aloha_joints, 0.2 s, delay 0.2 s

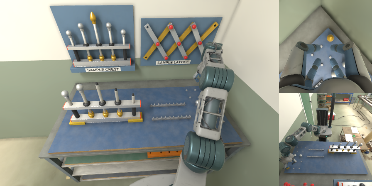R joints 31 -10 40 57 17 65 141, 707 -335 152, 24 -23 -94, -97 -6 -23, 48, tips 0 -33 158, 33 0 157, 0 33 157, -34 0 158. Torso joints 585. Base. Head -4 43. Camera 23 157 683, 73 -5 -68, -6 -100 0
[0.532, -0.170, 0.693, 0.992, 0.302, 1.126, 2.455, 0.30, 0.000, -0.033, 0.158, 0.033, 0.000, 0.157, 0.000, 0.033, 0.157, -0.034, 0.000, 0.158, 0.585, 0.000, 0.000, 0.000, -0.065, 0.749]

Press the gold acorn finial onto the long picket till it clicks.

[0.555, -0.118, 0.868, 0.851, 0.234, 1.079, 2.450, 0.29, 0.000, -0.033, 0.158, 0.033, 0.000, 0.158, 0.000, 0.033, 0.157, -0.034, 0.000, 0.158, 0.585, 0.000, 0.000, 0.000, -0.065, 0.749]
